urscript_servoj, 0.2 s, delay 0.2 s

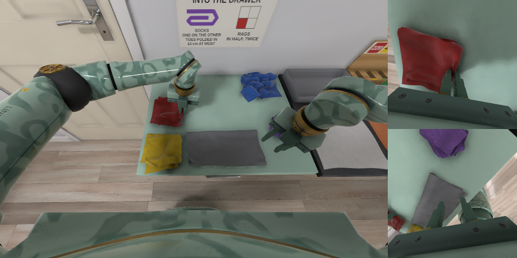R joints 111 70 -119 138 -123 77 -88, 356 -243 853, 4 16 -99, -70 -70 -15, 38. L joints 86 10 -94 74 -138 103 29, 534 45 781, 0 11 -99, -8 -99 -11, 7. Torso joints 254. Base. Head 0 60. Camera 168 0 1271, 50 0 -87, 0 -100 0
servoj([1.9392, 1.2168, -2.0689, 2.4164, -2.1478, 1.3387, -1.5375]) # right
rq_move(167) # right
servoj([1.4994, 0.1745, -1.6386, 1.2865, -2.4019, 1.7996, 0.5039]) # left
rq_move(238) # left
set_torso([0.254])
set_base([0.000, 0.000, 0.0000])
set_head([-0.0013, 1.0518])

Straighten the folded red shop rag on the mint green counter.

servoj([1.9381, 1.2166, -2.0693, 2.4157, -2.1481, 1.3375, -1.5375]) # right
servoj([1.4708, 0.0132, -1.5939, 1.1286, -2.4330, 1.7932, 0.5356]) # left
rq_move(245) # left
set_base([0.000, 0.000, -0.0001])
set_head([-0.0013, 1.0532])
